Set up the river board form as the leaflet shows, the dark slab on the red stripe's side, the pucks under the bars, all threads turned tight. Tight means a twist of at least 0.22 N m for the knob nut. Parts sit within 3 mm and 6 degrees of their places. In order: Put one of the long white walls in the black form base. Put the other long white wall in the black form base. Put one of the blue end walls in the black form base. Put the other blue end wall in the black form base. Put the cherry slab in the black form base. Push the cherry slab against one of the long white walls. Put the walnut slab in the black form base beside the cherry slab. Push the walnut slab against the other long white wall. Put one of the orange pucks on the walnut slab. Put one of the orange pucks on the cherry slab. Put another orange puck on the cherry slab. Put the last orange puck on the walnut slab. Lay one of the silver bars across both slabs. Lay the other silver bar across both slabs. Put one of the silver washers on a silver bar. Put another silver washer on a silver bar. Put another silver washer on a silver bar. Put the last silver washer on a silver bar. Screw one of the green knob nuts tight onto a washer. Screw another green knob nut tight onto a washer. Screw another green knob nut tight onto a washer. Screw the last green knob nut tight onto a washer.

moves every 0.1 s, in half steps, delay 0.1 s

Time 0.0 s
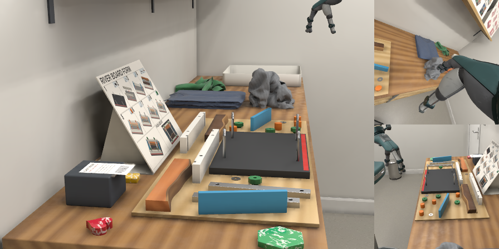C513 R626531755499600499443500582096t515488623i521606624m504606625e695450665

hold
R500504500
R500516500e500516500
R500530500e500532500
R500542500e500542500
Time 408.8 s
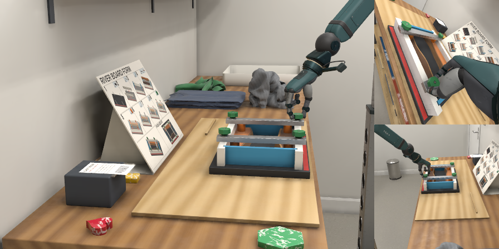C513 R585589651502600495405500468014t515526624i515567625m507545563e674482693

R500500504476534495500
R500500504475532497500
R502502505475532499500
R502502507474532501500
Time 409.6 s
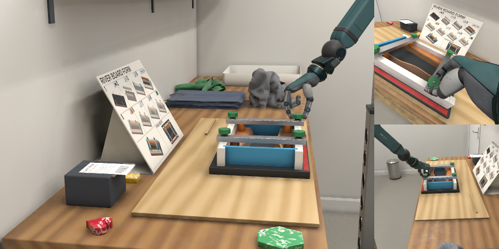C513 R585589652494591459401500515014t515527624i515567625m507545563e676481695

hold
R500500500500500500500t503524492i503478492
Rt501508498i501492498
Rt500499500i500501500
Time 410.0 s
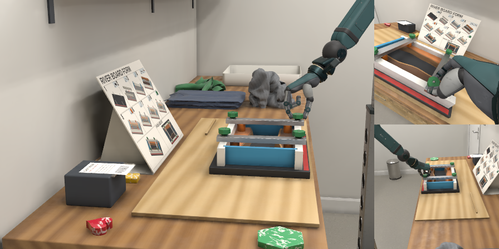C513 R585589652494590458401500516015t515526624i515567625m507545563e676481695

Rt500497500i501503500
Rt500495500i500505500
Rt500491500i500509500m500499505
Rt500493500i500507500m500499506
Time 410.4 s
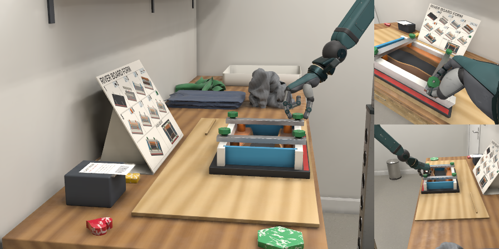C513 R585589652494590458401500516021t515522625i515571625m507545563e676481695

Rt500496500i500503500m500500506
R500500500502498501500t500500499m499500506
R500498500508492501500t500501500m499500505
R499498497517482500500m500499504
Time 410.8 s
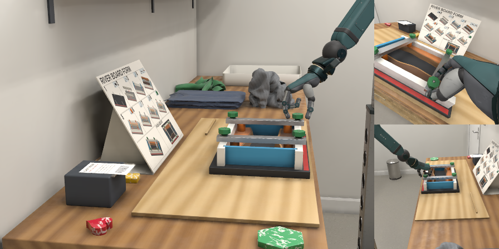C513 R585589652494591459401500515028t515517624i515576625m506544571e676481695

R498498495526470499500
R498498493533462498500
R498498493538454502500m500500501
R498498493536450505500
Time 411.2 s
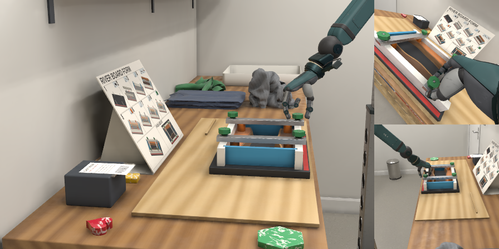C513 R585589652502598478400500491027t515518625i515576625m506543574e675481694

R501498492533452508500
R503500493531454510500
R502500494525458512500
R502500494521464512500
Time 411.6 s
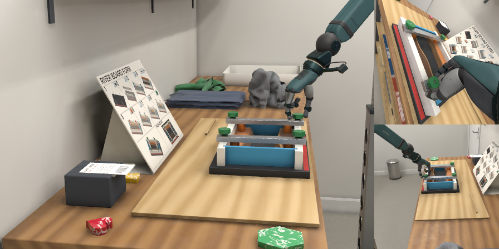C513 R585589651498600503410500456027t515518625i515576625m506543574e674482693

R504500495517470511500
R503500497514476508500
R501500498509486504500
hold
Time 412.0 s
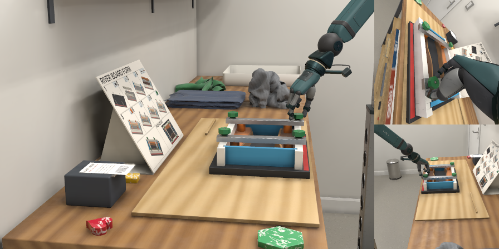C513 R585589651489598515421500439027t515518625i515576625m506543574e674482692

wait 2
Rt500505500i500496500
hold
Rt500505500i500496500
Rt500505500i500496500
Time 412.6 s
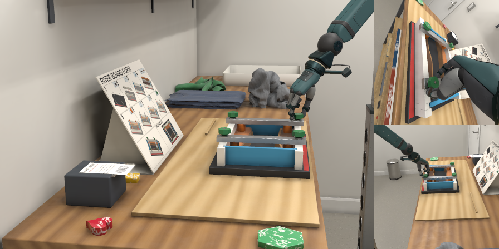C513 R585589651489598515421501438021t515522625i515573625m506543574e674482692

Rt500505500i500496500
Rt500505500i500496500
Rt500500499i500496500
Rt500506498i500496499
Rt501518495i502485496m500500497
Rt503529491i504475491
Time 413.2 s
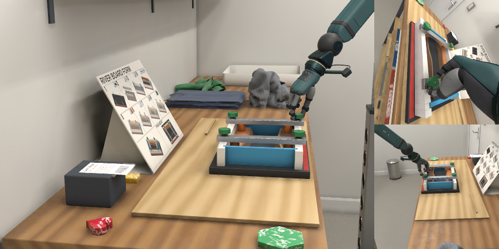C513 R585589651489598515421501438015t515525624i515568625m506543574e674482692

R500500500496506499500t503531489i504472489m500500497
R498498499488520493500i504472489m500500497
R497498501482530491500m500500497
R497498503480532490500i505472489m500500497
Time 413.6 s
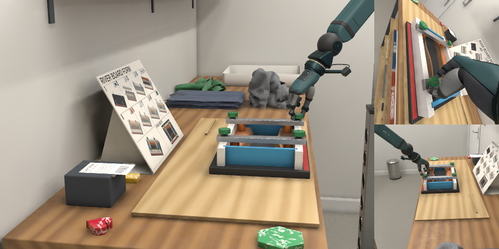C513 R585589651494599510416500446013t513527624i515567625m506543570e674482692

R499500504480532490500t506530488m500500497
R498500506478534491500
R498500506478534491500m500500497
R499500504479532494500
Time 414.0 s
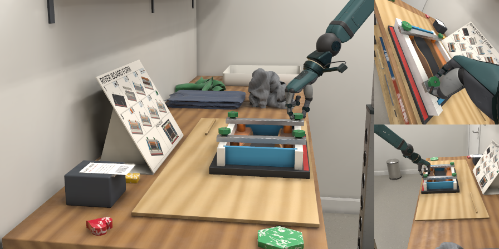C513 R585589651501600495405499468013t514528624i515568625m507543567e674482693

R499500504478532496500t505530489m500500497
R500500504475532497500
R500500506475532497500
R502502507473532498500t507530489m500501499
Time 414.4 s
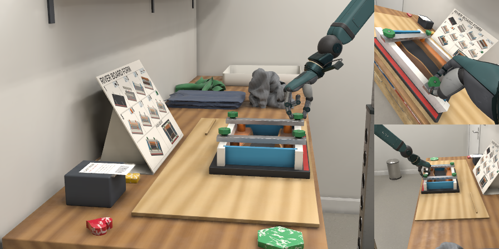C513 R585589651501597477400499492013t512528624i515567625m507543564e675482694

R502502505478526500500
R501500503489512500500
R499500502
hold
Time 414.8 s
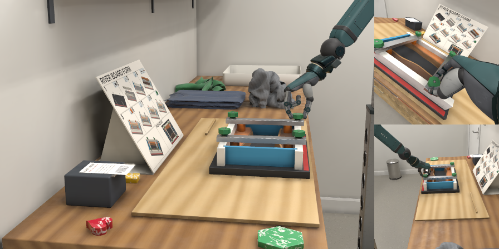C513 R585589651498594466400500506013t513528624i515568625m507544563e676481694

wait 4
R499500502
Rt508530489m500501500
hold
hold
Rt503516496i502485496
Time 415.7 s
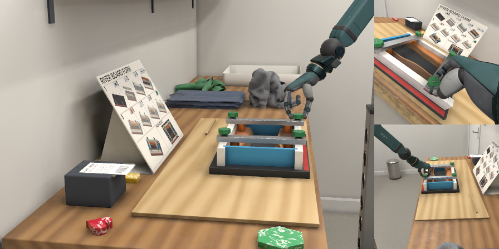C513 R585589652498594466400500506014t514528624i515567625m507545563e676481694

Rt499500500i500500501m500499500
Rt499498500i500502500
Rt500496500i500504500
Rt500491499i500508499m500499503
Rt501490500i500509500m500500506
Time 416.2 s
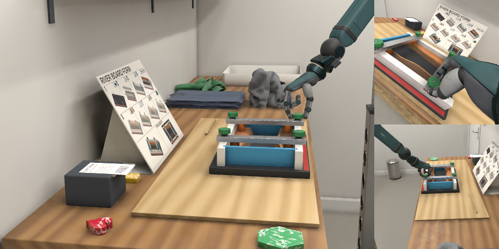C513 R585589652498594466400500506018t514525624i515570625m507544563e676481694

Rt501494500i500503500m500499508
Rt501499500m500500506
R500500500504496500500m500500505
R499498497513486501500
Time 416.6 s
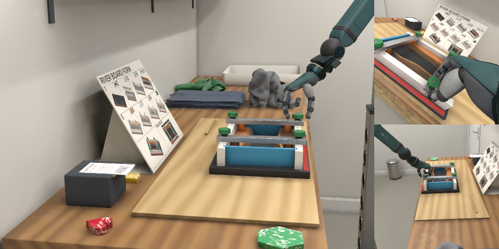C513 R585589652498594466400500506028t514517624i515576625m507543571e676481694

R498498495523472502500m500500502
R498498493531462503500
R498498493535454505500m500500501
R501500492537448510500
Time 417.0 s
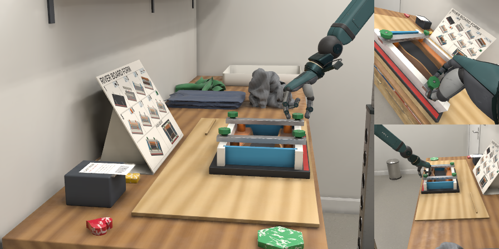C513 R585589651501598481401499487027t515518624i515575625m507544573e675482694

R503500493535446514500
R505500493533448515500
R505500493528454515500
R504500495523460517500
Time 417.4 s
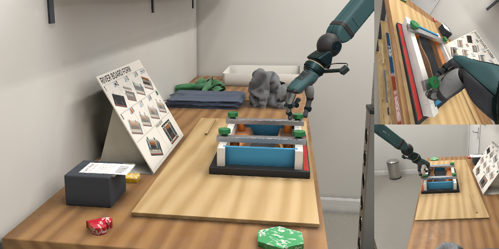C513 R585589651495600507413499450027t515518624i515575625m507544574e674482693

R503500497521466517500
R503500497518470513500
R503502497512480509500
R501500498505492504500
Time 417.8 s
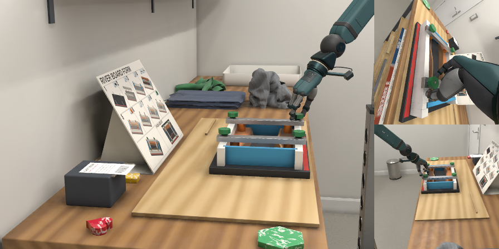C513 R585589651479596520430500429027t515518624i515575625m507544574e675482692

hold
hold
hold
Rt501504500i500496500
hold
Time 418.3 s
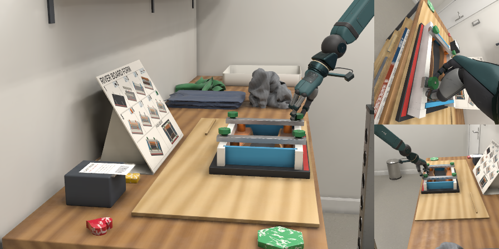C513 R585589651477595521433500426027t515518624i515575625m507544574e675482692

Rt500504500i499496500
Rt500503500i500496500
Rt500503500i500496500
Ri500496500
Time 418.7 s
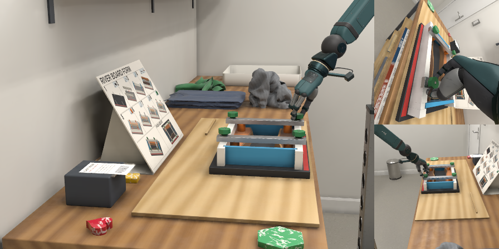C513 R585589651477595521433500426020t515522624i515570625m507544574e675482692

Rt500503500i500496500
Rt500503500i500501500
Ri500501500
Rt500504500i501493499
Rt501515496i502481495m500500497
Rt502526491i504471489
R500500500495506496500t503529489i505470488m500500497
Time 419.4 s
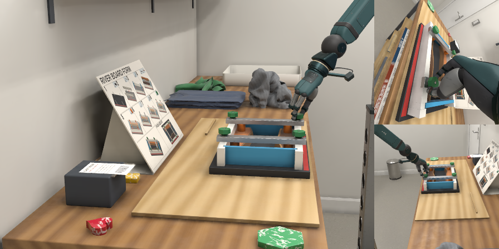C513 R585589651477595521433500426015t515525624i515567625m507544574e675482692

R499498502489520489500t503530489i506470488m500500497
R497498501482530485500m500500497
R497498503480532484500m500500497
R496498505482532487500t506530489m500500497
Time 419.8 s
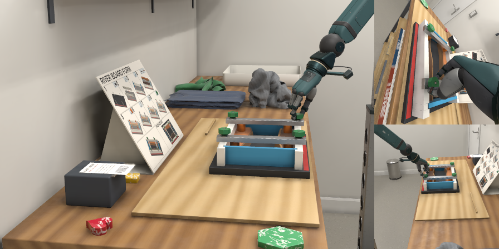C513 R585589651486598516424500435014t513526624i515566625m507544569e675482692

R498498506481532488500
R498500506481534488500t508530489m500500497
R498500506480534490500
R500500506479534492500m500500497
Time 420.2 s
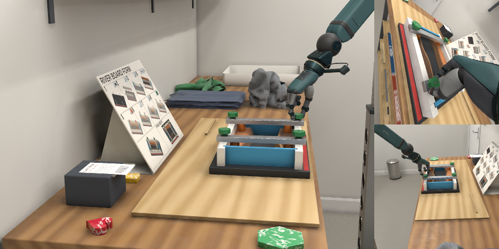C513 R585589651498600504411500455014t511526624i515566625m507544566e674482692

R500500506479532492500
R500500506479532494500
R501500509476534495500t510530489m500501499
R502502507482526497500
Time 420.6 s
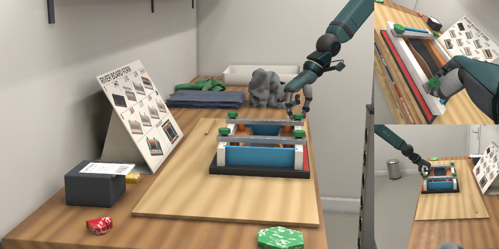C513 R585589651502599488402499478014t510527624i515566625m507544563e674482693

R500502504490512498500
R500500504498504499500t512530489
hold
hold
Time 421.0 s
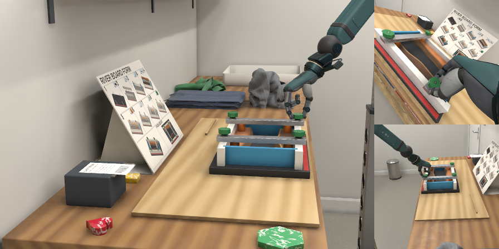C513 R585589651502598479401500489014t510527624i515566625m507545563e675482694

R500502504494510500500
R502502505485518499500
R502502507483520500500t513530489i505471489
R502502507485520501500
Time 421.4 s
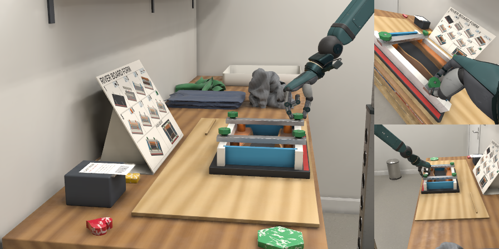C513 R585589651501596474400499496014t510527624i515567625m507545563e675481694

R502502505490512498500
Rt512528489i499468486
hold
R499498497499500502500
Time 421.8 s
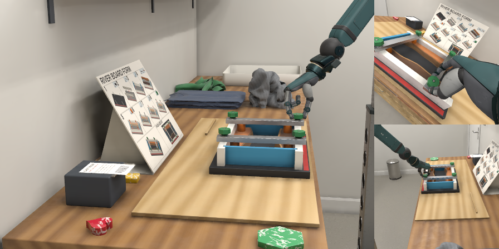C513 R585589652499594467400500505013t513528623i522567626m507545563e676481694

Rt513528489i501469487
R500500500
R500500500498502499500t515529489
R501502503487514501500
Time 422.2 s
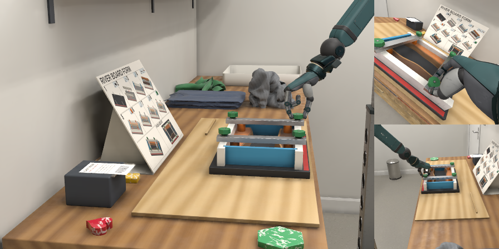C513 R585589651498594467400499505014t512528623i517567626m507545563e676481694

R502502505478524502500
R502502505482520502500
hold
hold
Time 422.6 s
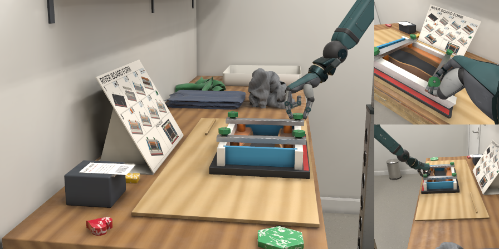C513 R585589651493590457401500516014t513527624i517567626m507545563e676481695

R501500498500500500500
Rt515529488
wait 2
Rt513525491i503473490
Rt506511498i500488497
Rt500499500i500501500
Rt500497500i501502500
Rt501495500i501504500
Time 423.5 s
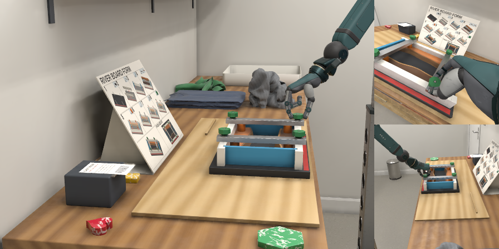C513 R585589651492590456401499516015t513527624i515569626m507545563e676481695

Rt501490500i500508499m500499504
Rt501492500m500498507
Rt501496501i499503500m500498508
Rm499500506
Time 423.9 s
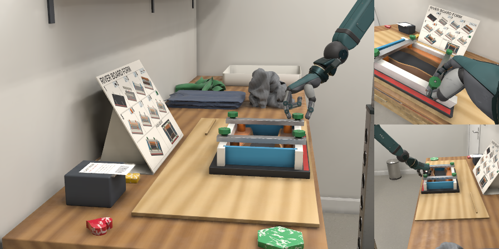C513 R585589651492590456401500517027t514518624i516576625m507544566e676481695

R499500502506494500500i499498500m499501505
R497500501515486499500
R496498499524476499500
R498498495530466499500
